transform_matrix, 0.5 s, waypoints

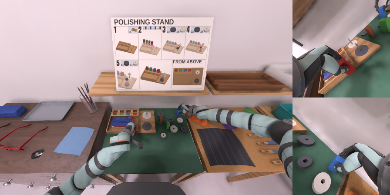R 598 -255 49, 15 24 -96, 96 18 20, 15, tips 12 24 104, 19 50 105, 3 52 105. L 420 73 92, 21 -9 -97, -98 1 -21, 15, tips 12 -25 104, 17 -52 106, 3 -53 105. Base. Head 0 37. Camera 140 -1 641, 72 0 -69, 0 -100 0
right matrix: -0.222 0.963 0.155 0.598 0.953 0.180 0.245 -0.255 0.208 0.202 -0.957 0.049; gripper: 0.015; thumb: 0.012 0.024 0.104; index: 0.019 0.050 0.105; middle: 0.003 0.052 0.105
left matrix: -0.029 -0.978 0.206 0.420 -0.996 0.010 -0.089 0.073 0.085 -0.208 -0.974 0.092; gripper: 0.015; thumb: 0.012 -0.025 0.104; index: 0.017 -0.052 0.106; middle: 0.003 -0.053 0.105
base: 0.000 0.000 0.000
head: -0.002 0.650

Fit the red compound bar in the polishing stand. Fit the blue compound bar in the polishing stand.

right matrix: -0.213 0.964 0.159 0.598 0.955 0.171 0.242 -0.255 0.206 0.203 -0.957 0.048; gripper: 0.000; thumb: 0.016 0.048 0.095; index: 0.017 0.034 0.098; middle: 0.003 0.044 0.102
left matrix: -0.014 -0.978 0.209 0.490 -0.996 -0.004 -0.088 0.083 0.087 -0.209 -0.974 0.102; gripper: 0.000; thumb: 0.015 -0.049 0.095; index: 0.017 -0.033 0.098; middle: 0.004 -0.046 0.102
